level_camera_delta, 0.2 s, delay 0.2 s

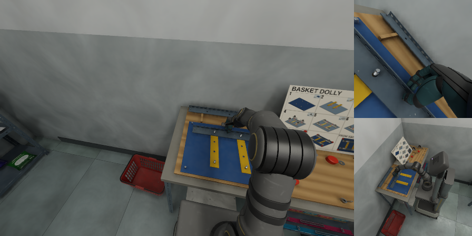R 284 580 486, -1 100 -6, 14 6 99, 15, tips 13 24 104, 20 52 105, 5 52 105. Base. Head 11 45. Camera 1496, 0 71 71, 100 0 0

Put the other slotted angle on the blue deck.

R500483502500500500499t499501500i500500500m500500500 B500500500
